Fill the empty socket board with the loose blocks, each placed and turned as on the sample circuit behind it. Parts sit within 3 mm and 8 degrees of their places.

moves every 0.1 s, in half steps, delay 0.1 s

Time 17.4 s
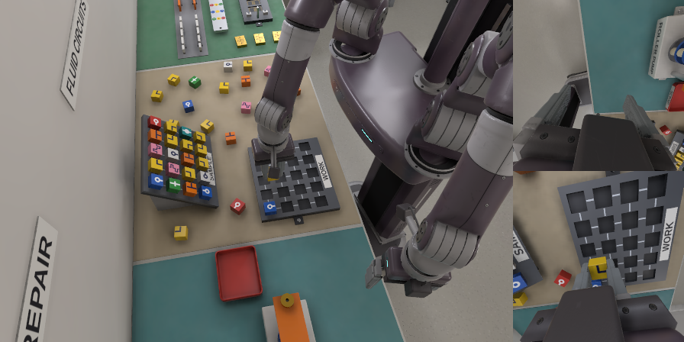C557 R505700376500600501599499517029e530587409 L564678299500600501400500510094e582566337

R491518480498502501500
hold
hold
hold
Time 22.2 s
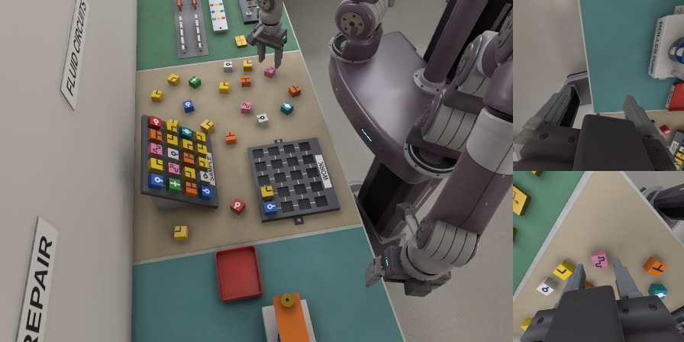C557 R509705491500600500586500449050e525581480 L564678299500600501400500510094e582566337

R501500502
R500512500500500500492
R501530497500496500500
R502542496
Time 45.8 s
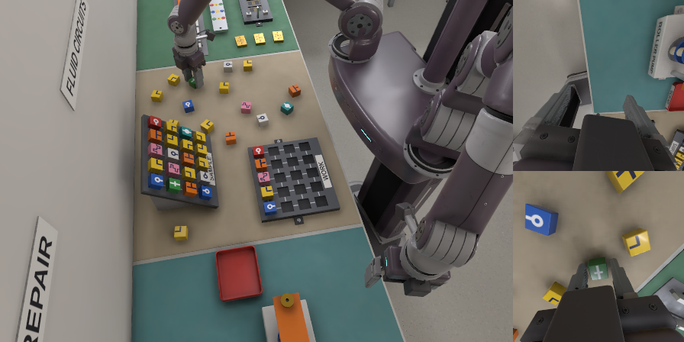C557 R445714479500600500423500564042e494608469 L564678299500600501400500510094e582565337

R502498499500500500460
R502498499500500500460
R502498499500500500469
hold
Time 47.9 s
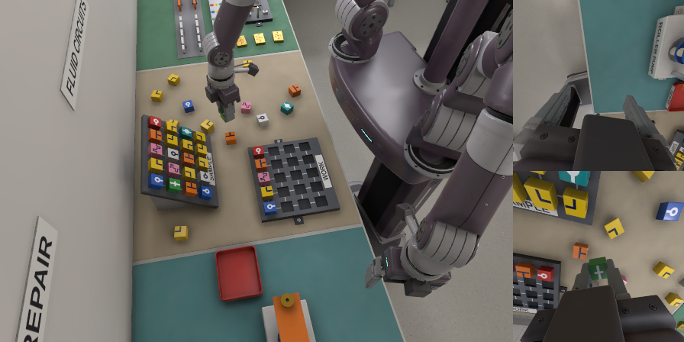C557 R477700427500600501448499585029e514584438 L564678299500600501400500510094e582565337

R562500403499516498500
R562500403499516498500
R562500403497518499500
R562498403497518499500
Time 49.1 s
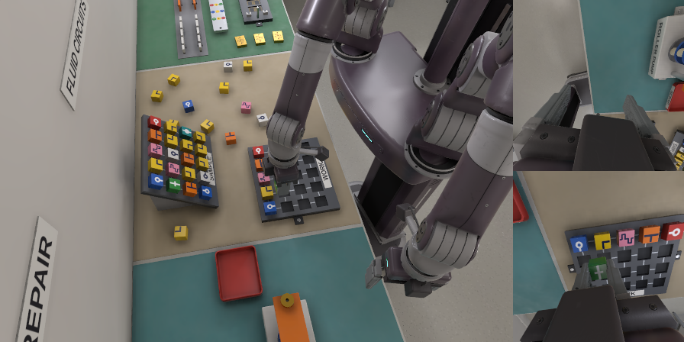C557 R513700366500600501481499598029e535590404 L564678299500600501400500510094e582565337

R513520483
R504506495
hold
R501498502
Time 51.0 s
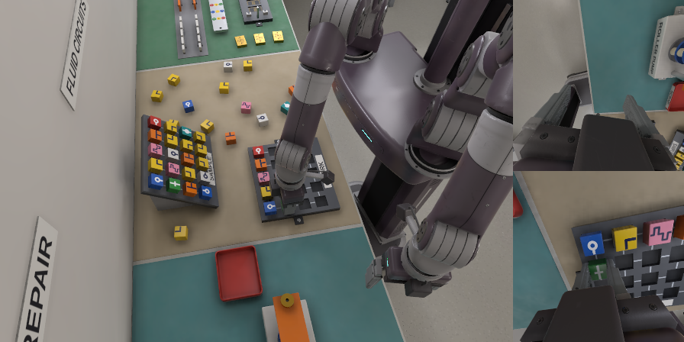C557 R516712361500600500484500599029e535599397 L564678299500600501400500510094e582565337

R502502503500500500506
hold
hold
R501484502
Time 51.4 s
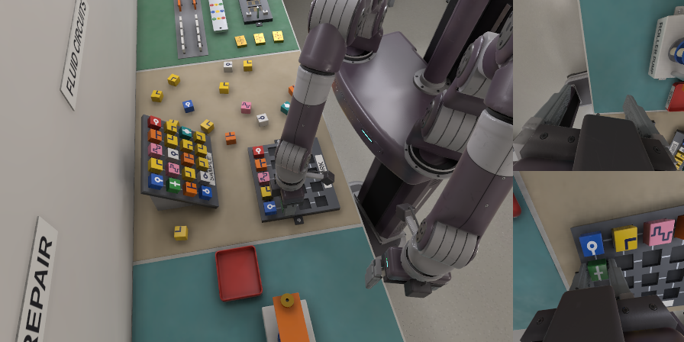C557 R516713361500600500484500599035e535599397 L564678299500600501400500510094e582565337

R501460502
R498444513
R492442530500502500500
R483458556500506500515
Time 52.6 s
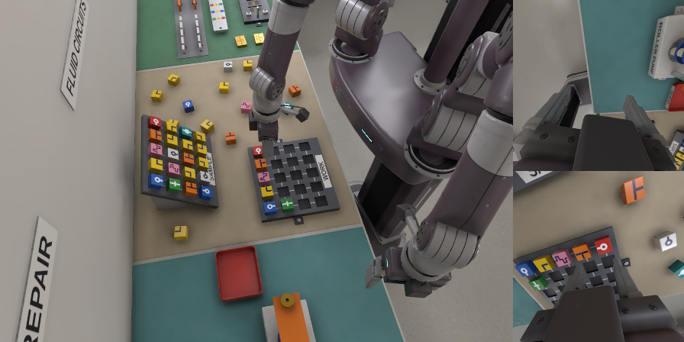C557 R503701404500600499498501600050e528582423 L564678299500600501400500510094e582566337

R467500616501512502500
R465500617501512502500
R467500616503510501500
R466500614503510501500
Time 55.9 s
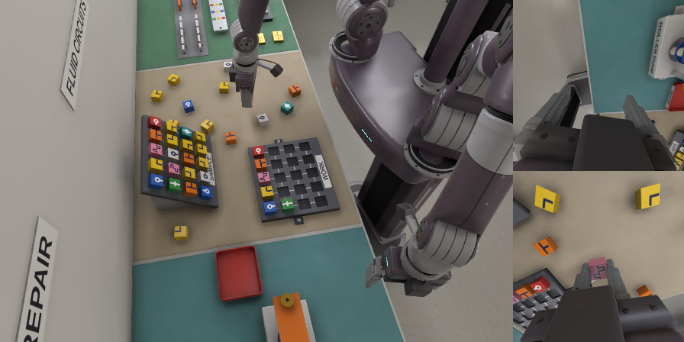C557 R491701442500600501511500599029e519580446 L564678299500600501400500510094e582566337

R539496388497488499500
R540500389497488499500
R541500387497488499500
R539500388496488498500
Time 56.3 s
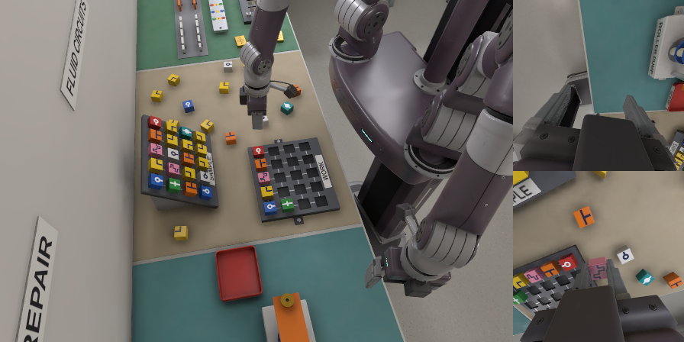C557 R499699419499600501502499600029e525579433 L564678299500600501400500510094e582565337

R540500389496486498500
R539500388497486499500
R540500389497488499500
R540504392497488499500
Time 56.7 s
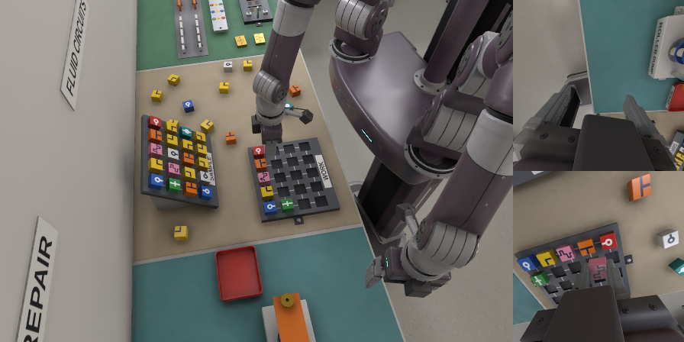C557 R506699395499600501493499600029e530582420 L564678299500600501400500510094e582565337

R536510399497490499500
R528520424497492499500
R517526453497494499500
R509520479
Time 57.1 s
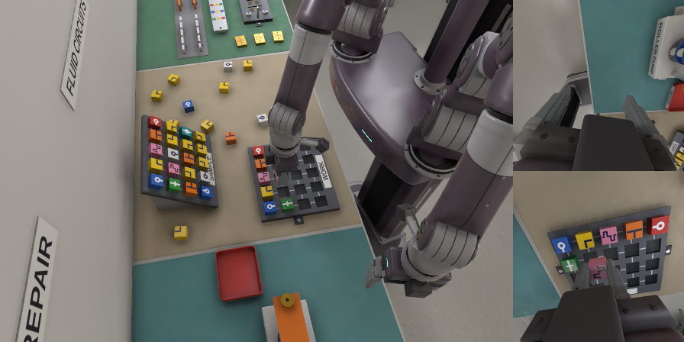C557 R513702375499600501485499599029e535587408 L564678299500600501400500510094e582565337

hold
hold
hold
R499516503
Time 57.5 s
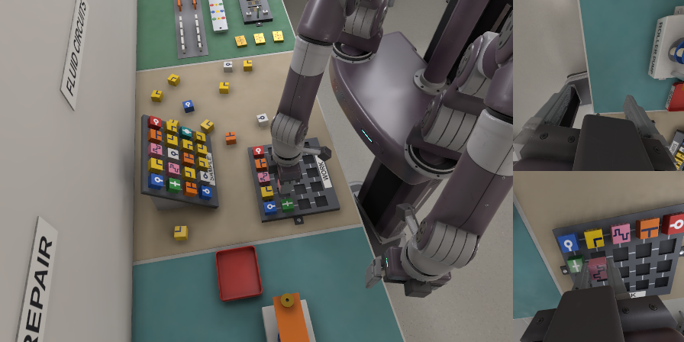C557 R514704372500600500484500599029e535590406 L564678299500600501400500510094e582565337

R499534503
R499534503
R499522503
R502514503
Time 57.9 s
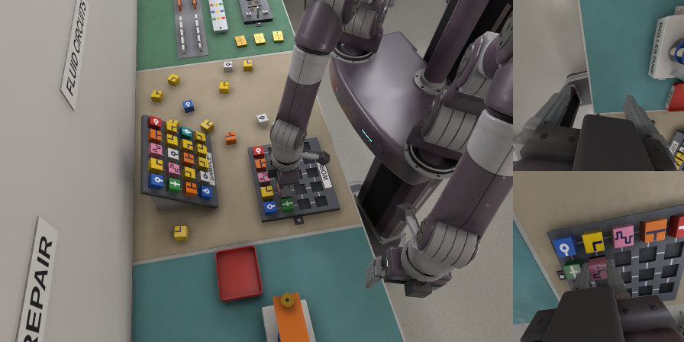C557 R514710372500600500484500599029e533593403 L564678299500600501400500510094e582565337

R502512503
R501510502
hold
hold
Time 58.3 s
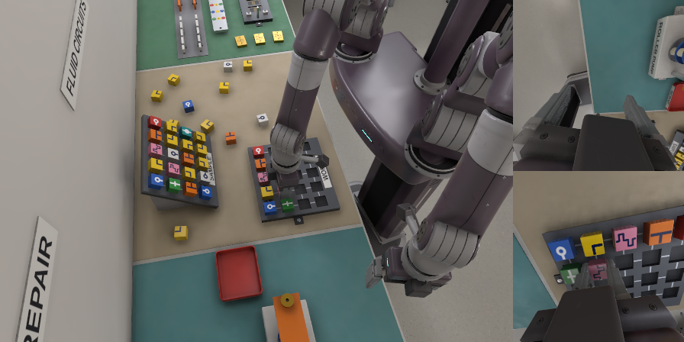C557 R514712372500600500484500599029e533595403 L564678299500600501400500510094e582565337

R501502502500500500510
R501502502500500500506
hold
hold
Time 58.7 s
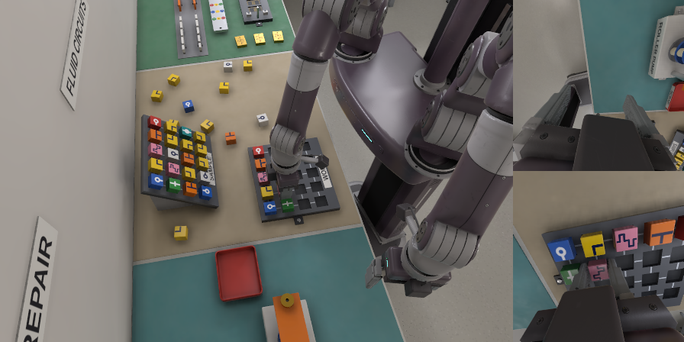C557 R514713372500600500484500599035e532596402 L564678299500600501400500510094e582566337

R501492502
R502472503
R499450505
R495442519
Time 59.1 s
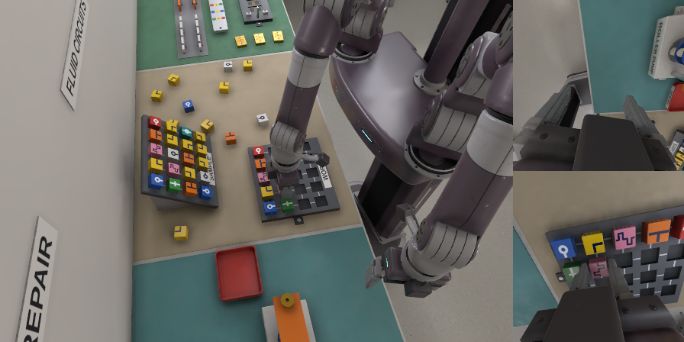C557 R514709372500600500484500599035e533594403 L564678299500600501400500510094e582565337

R490448538500502500515
R480468566500504500500
R470486593500504500500
R467498607500504500500
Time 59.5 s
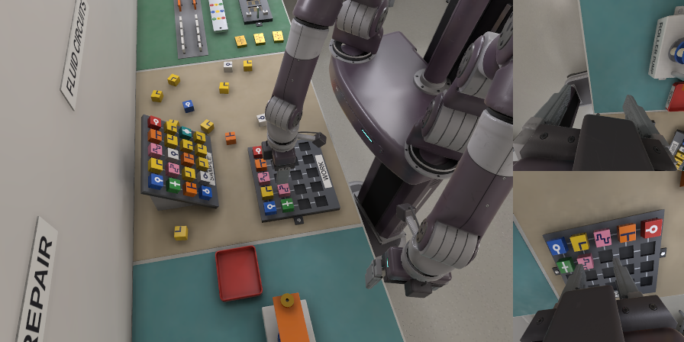C557 R511700382500600499486500599050e534585411 L564678299500600501400500510094e582565337

R467500607502504499500
R467500607503504501500
R466500605501504502500
R467500607501504502500
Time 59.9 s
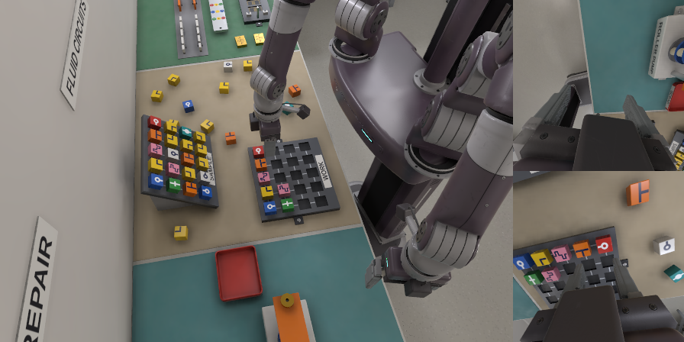C557 R504700404500600499489501599050e528581423 L564678299500600501400500510094e582566337

R467500607503504501500
R465500608503504501500
R467500607503504501500
R467500607503504501500
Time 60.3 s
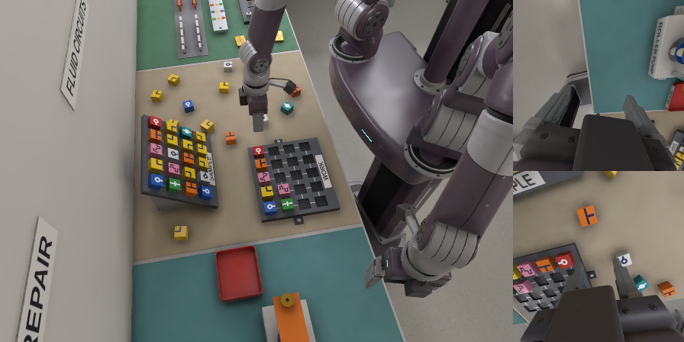C557 R497701425500600499492501600050e523580436 L564678299500600501400500510094e582566337

R467500607503504501500
R467500607503504501500
R467500607503504501500
R467500607503504501500
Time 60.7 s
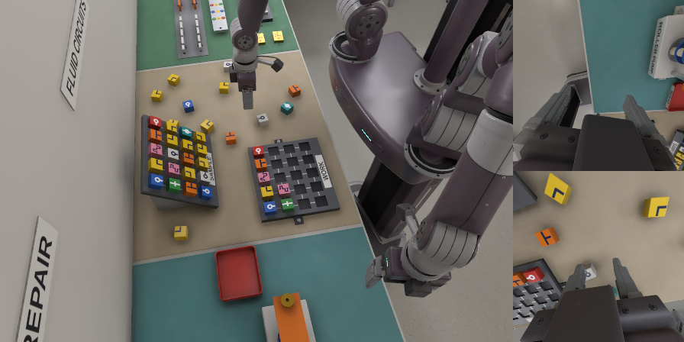C557 R490701447500600499494501600050e519580449 L564678299500600501400500510094e582566337

R467500607503504501500
R465500608501504502500
R465500608503504501500
R467500607503504501500
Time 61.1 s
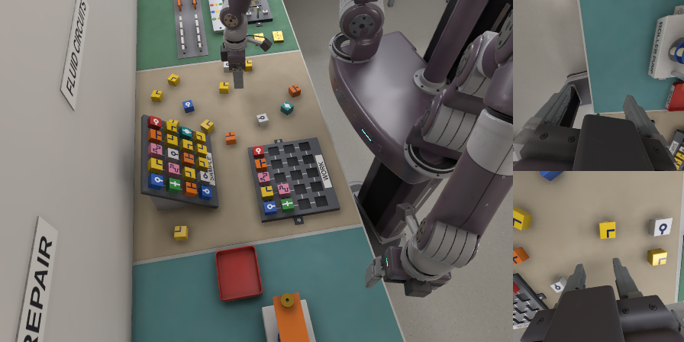C557 R483701469500600499497501600050e516582462 L564678299500600501400500510094e582566337

R466500605503504501500
R467502604503504501500
R470506597503504501500
R479518572
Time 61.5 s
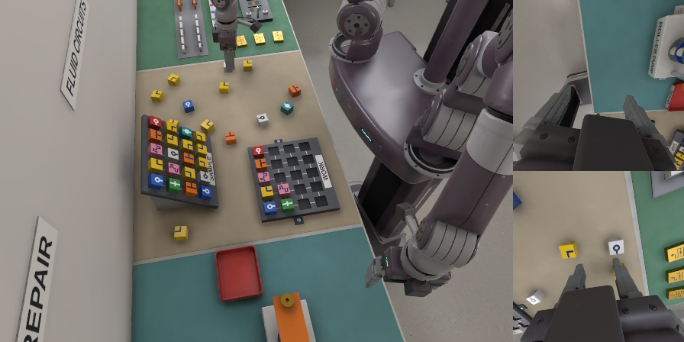C557 R476701490500600499500501600050e513586474 L564678299500600501400500510094e582566337

R486526547
R492520523
hold
hold
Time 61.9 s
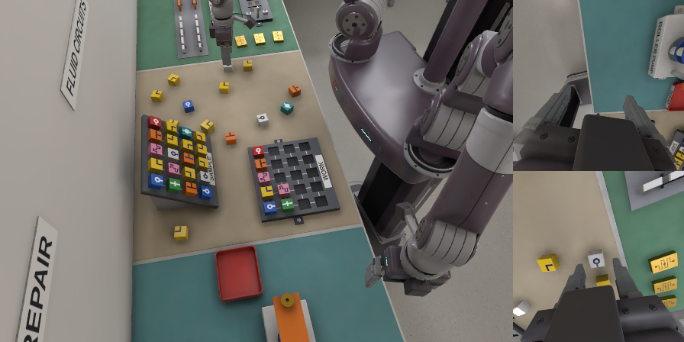C557 R473705499500600500501500600050e510592481 L564678299500600501400500510094e582566337

hold
hold
hold
R502498499
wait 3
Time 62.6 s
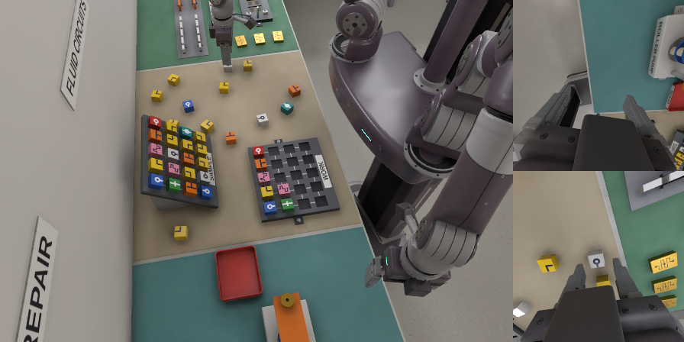C557 R473705498500600500501500600050e510591481 L564678299500600501400500510094e582566337

R502520496500500500492
R500542493
R501546495
R501534497
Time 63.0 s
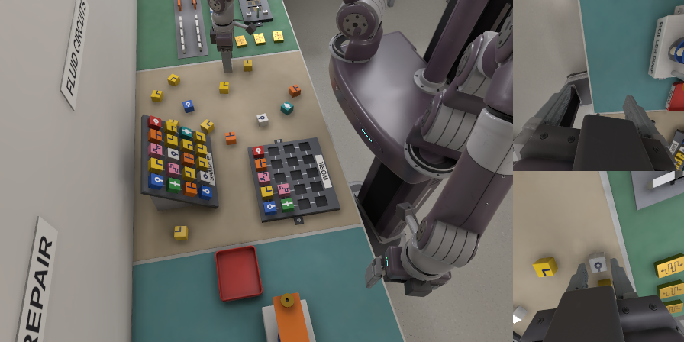C557 R473711497500600500501500600042e508594481 L564678299500600501400500510094e582566337

R502516499
hold
R503498501
R503498501500500500460
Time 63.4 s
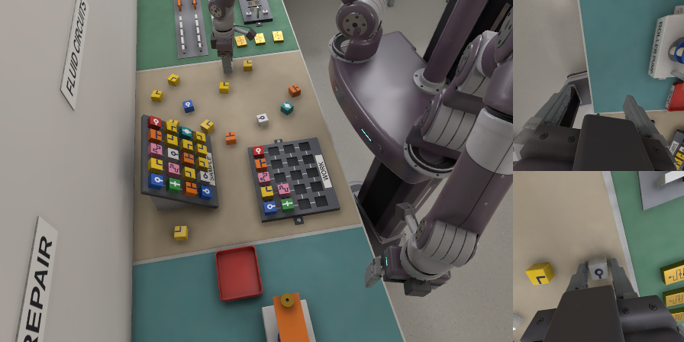C557 R473714497500600500501500600042e506598482 L564678299500600501400500510094e582566337

R503498501500500500460
R500498500500500500471
hold
R502494499
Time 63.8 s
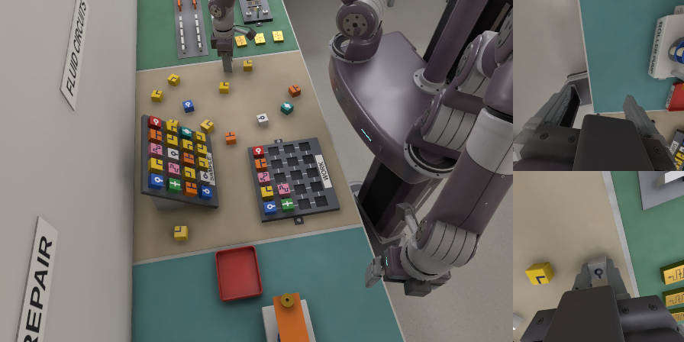C557 R473714497500600500501500600029e506598482 L564678299500600501400500510094e582566337

R503470501
R503446498
R509436483
R516442463498498501500
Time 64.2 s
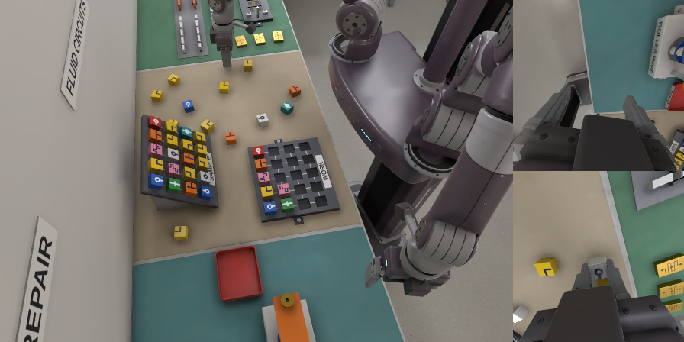C557 R473707497500600500501500600029e508594480 L564678299500600501400500510094e582566337

R523458436
R533476412499496498500
R536490399499496498500
R539496395499494498500
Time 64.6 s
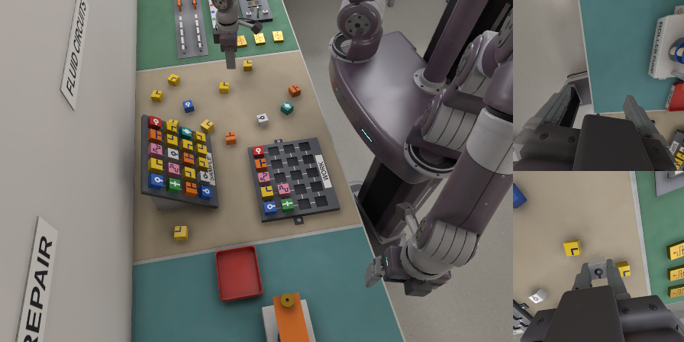C557 R478700482500600501499499600029e514585472 L564678299500600501400500510094e582566337

R538498398
R538500398497496499500
R538500398497496499500
R540500397497494499500
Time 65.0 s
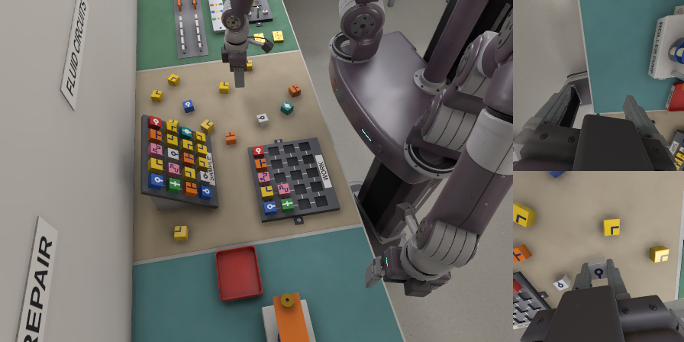C557 R485699461500600501496499600029e517581460 L564678299500600501400500510094e582566337

R538500398
R538500398497496499500
R538498398497496499500
R540500397497494499500
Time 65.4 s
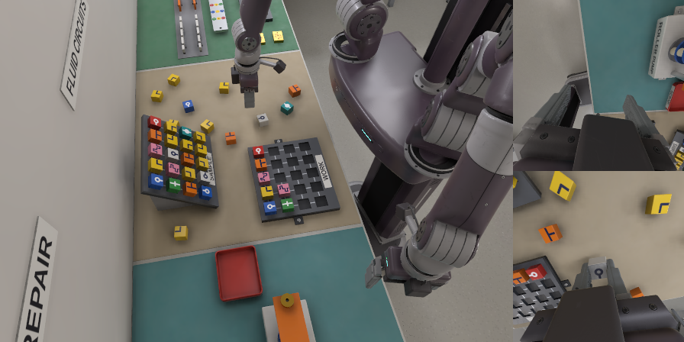C557 R493699439500600501493499600029e521579447 L564678299500600501400500510094e582566337

R538500398
R537500396497496499500
R538498398497494499500
R540500397
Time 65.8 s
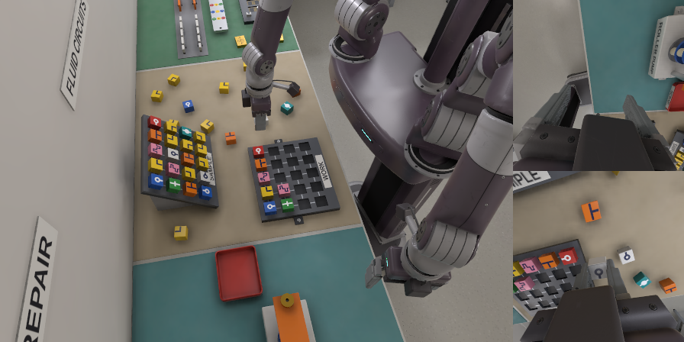C557 R500699418499600501490499599029e525579434 L564678299500600501400500510094e582565337

R538500398497496499500
R538500398497496499500
R536502401497496499500
R534508407499496498500
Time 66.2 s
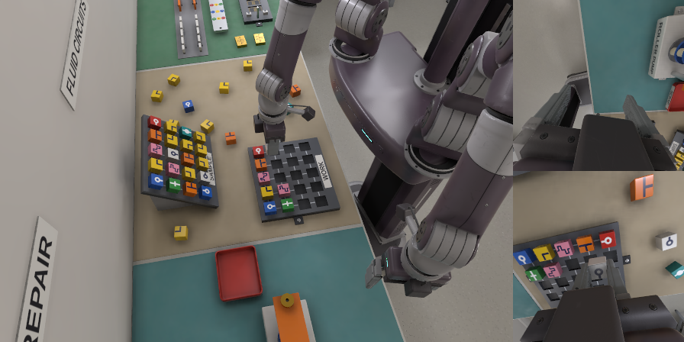C557 R508699396499600501487499599029e531581422 L564678299500600501400500510094e582565337

R527520430497496499500
R518526455
R508520482
R502508496
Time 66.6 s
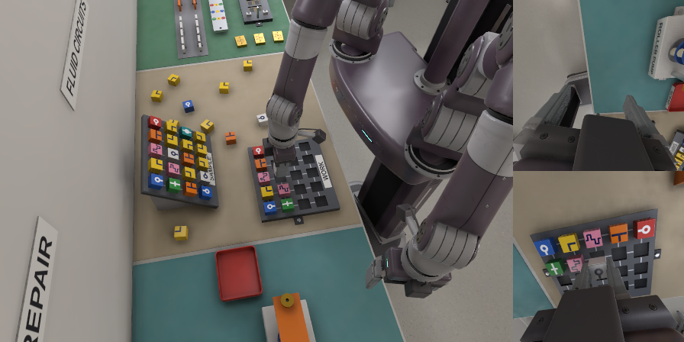C557 R512704383499600500485500599029e533586412 L564678299500600501400500510094e582565337

R501500502
hold
R501502502
R502518503
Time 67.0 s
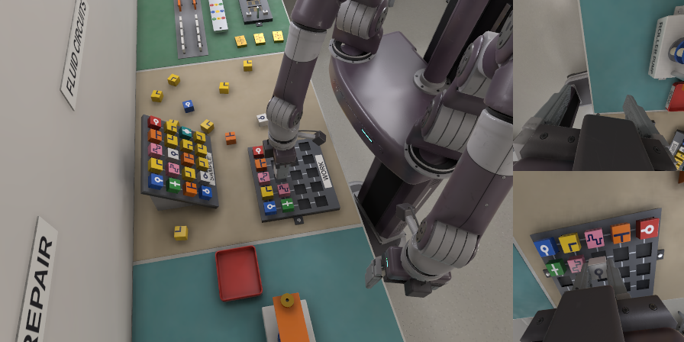C557 R512704383500600500485500599029e533586411 L564678299500600501400500510094e582565337

R503534505
R502534503500498500500
R502522503
R502516503
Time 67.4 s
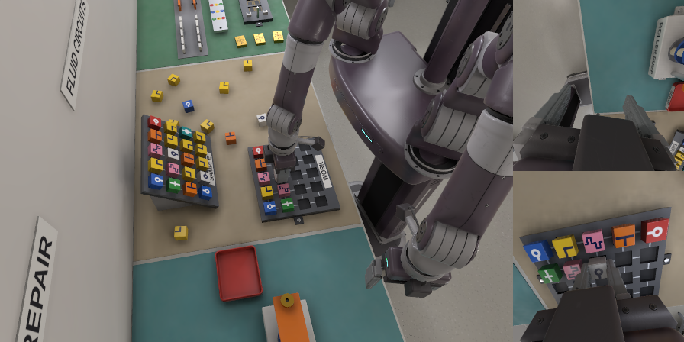C557 R512710383500600500484500599029e531590409 L564678299500600501400500510094e582565337

R501512502
R501506502
R501502502
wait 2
R501502502500500500510
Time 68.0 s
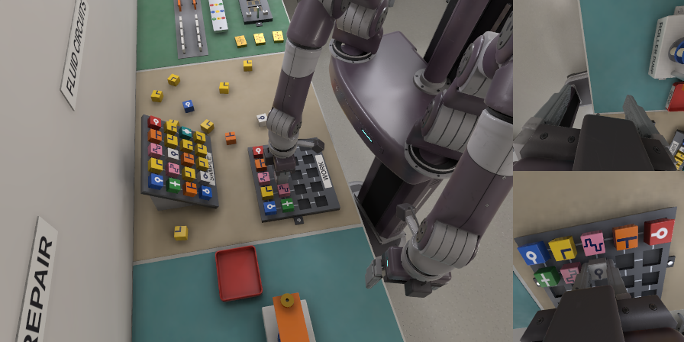C557 R513712383500600500484500599029e530592408 L564678299500600501400500510094e582566337

R501502502500500500506
hold
hold
R502484503
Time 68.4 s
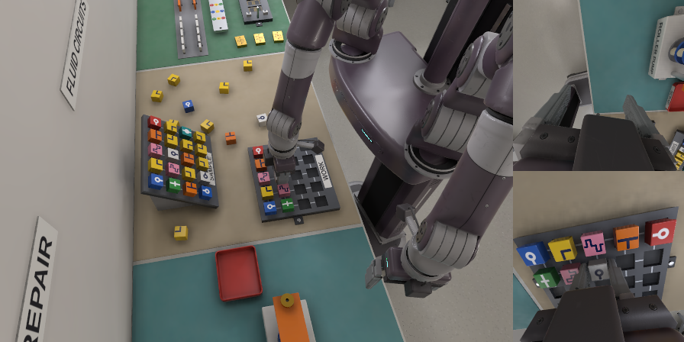C557 R512713383500600500484500599035e530593407 L564678299500600501400500510094e582566337

R502460503
R498444513
R495442531500502500500
R489456557500502500515
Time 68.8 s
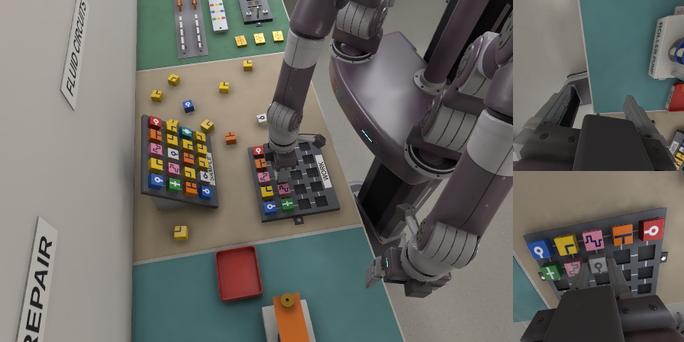C557 R512706384500600500484500599035e532588411 L564678299500600501400500510094e582565337

R483480588500502500500
R477494610500504500500
R477500617
R478500619502504499500
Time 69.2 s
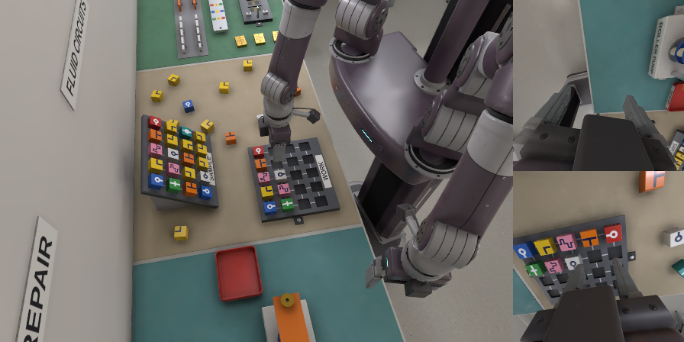C557 R509700400500600499486501599050e531581422 L564678299500600501400500510094e582566337

R480500618
R477500617503504501500
R477500617
R478500619503504501500
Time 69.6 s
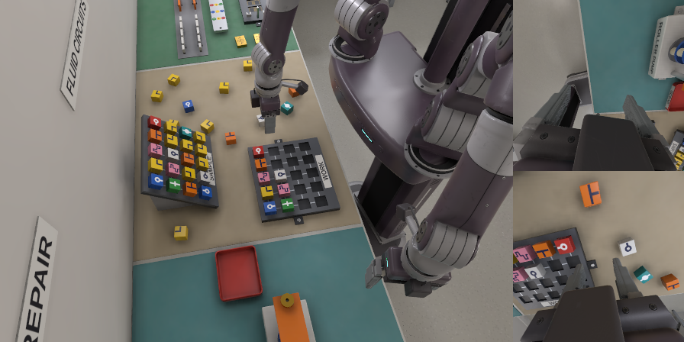C557 R505701424500600499488501599050e527578436 L564678299500600501400500510094e582566337

R478500619
R478500619503504501500
R476500620
R476500620503504501500
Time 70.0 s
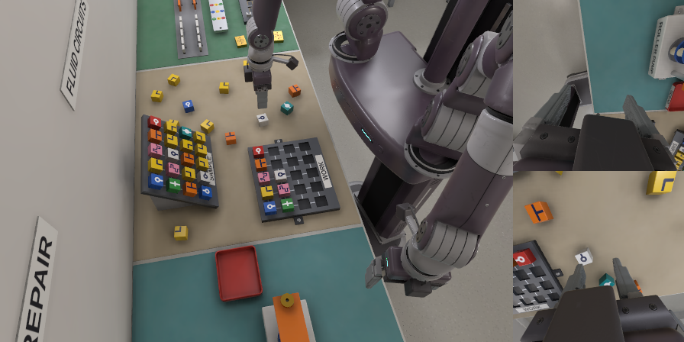C557 R500701447501600499490501600050e523578451 L564678299500600501400500510094e582566337

R477500617
R477500617503502501500
R477500617503504501500
R479502616
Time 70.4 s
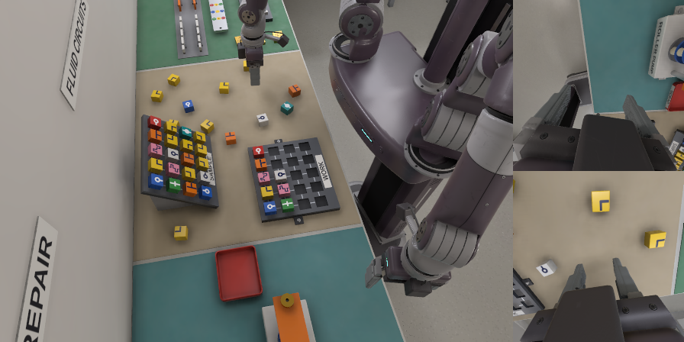C557 R495701471500600498492502600050e521579466 L564678299500600501400500510094e582566337

R479504613503504501500
R483512595
R489522566
R496524537
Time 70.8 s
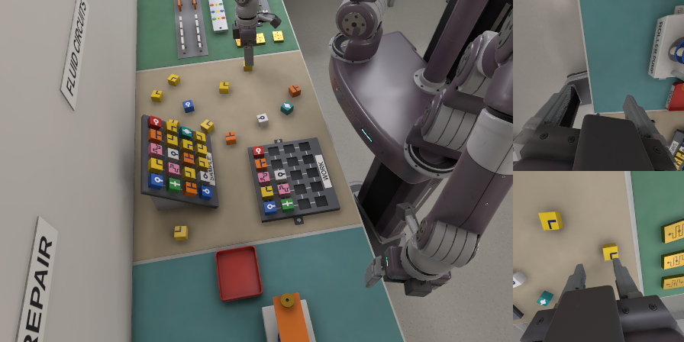C557 R491702494500600498495502600050e520583479 L564678299500600501400500510094e582566337

R497514515
hold
hold
hold
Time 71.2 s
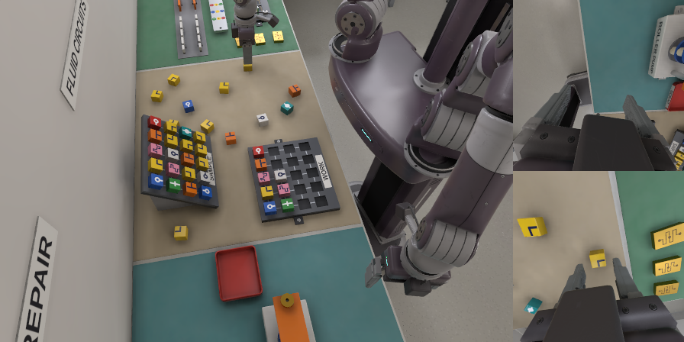C557 R490705498500600499495501600050e518586482 L564678299500600501400500510094e582566337

R502520499502500499492
R499540498
R499544498
R500534500
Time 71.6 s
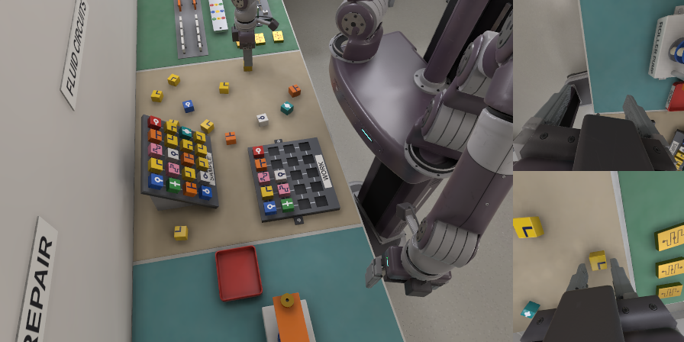C557 R490709498501600500495500600042e515589483 L564678299500600501400500510094e582566337

R500518500
hold
hold
R503498501501500502460
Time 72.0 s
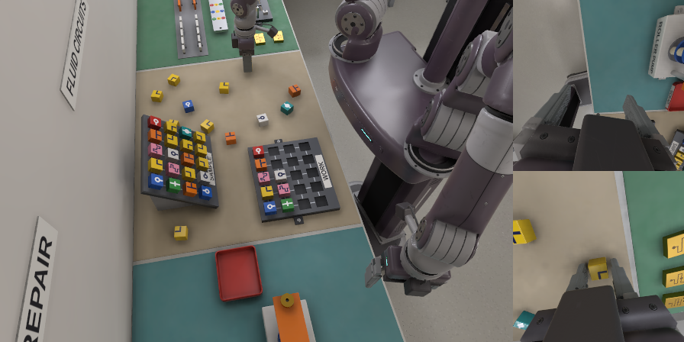C557 R490714498501600500495500600042e513593484 L564678299500600501400500510094e582566337

R503500501501500502460
R502500499500500500469
hold
hold
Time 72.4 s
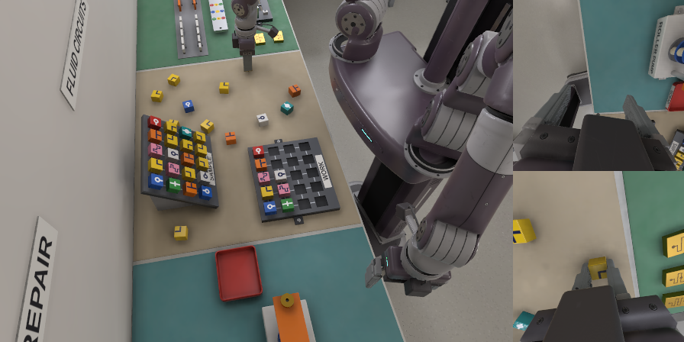C557 R490714498500600500495500600029e513593484 L564678299500600501400500510094e582566337

hold
R502472499
R502446496500498500500
R505434481500490500500
